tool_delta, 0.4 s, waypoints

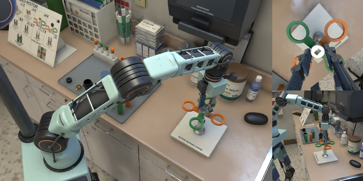R 253 898 690, -2 100 -1, 41 0 -91, 34. Base. Camera 1077, -2 75 66, 100 3 0

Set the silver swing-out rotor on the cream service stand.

R498503509499499500492 B500500500
